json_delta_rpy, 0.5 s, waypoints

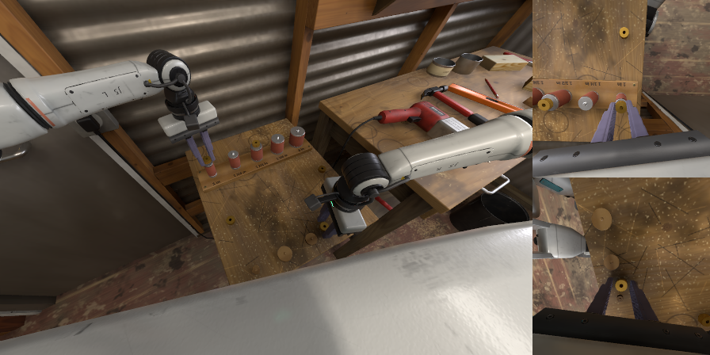R 283 -222 764, -1 0 -100, 100 -9 -1, 39. L 541 93 853, 0 0 -100, -42 91 0, 25. Base. Head -12 55. Camera 141 -15 1276, 56 -12 -82, -21 -98 0

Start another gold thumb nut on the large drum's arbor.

{"right": {"position": {"x": 3.8, "y": 0.7, "z": 3.4}, "rotation": {"roll": 0.0, "pitch": 0.0, "yaw": 0.8}, "grip": 0.11}, "left": {"position": {"x": 0.8, "y": 1.2, "z": 0.3}, "rotation": {"roll": 0.0, "pitch": -0.1, "yaw": 0.2}, "grip": 0.11}, "head": {"pan": -0.1, "tilt": 0.0}}
